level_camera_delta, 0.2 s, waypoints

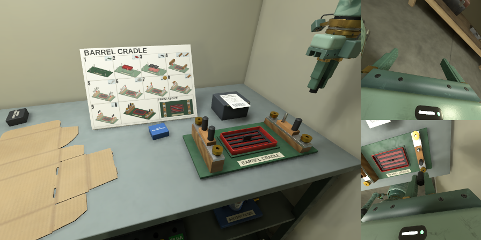R 374 171 426, 0 100 0, 97 0 26, 17. L -285 855 -417, 29 51 -81, -82 -31 -48, 110. Base. Head -14 34. Camera 1238, 0 56 83, 100 0 0

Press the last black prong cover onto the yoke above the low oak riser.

R495546526499499500483 L500500500 B500500500
